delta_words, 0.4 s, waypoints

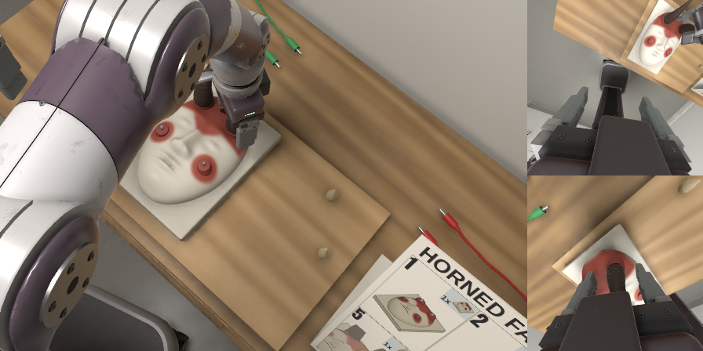R 0 752 372, 0 100 0, 38 0 -92, 72. L -281 492 300, 0 100 0, 91 0 -42, 94. Base. Camera 857, 6 94 35, 100 -6 0

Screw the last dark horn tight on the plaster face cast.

R near 1 tipaway 0 close 29 L right 0 B500500500
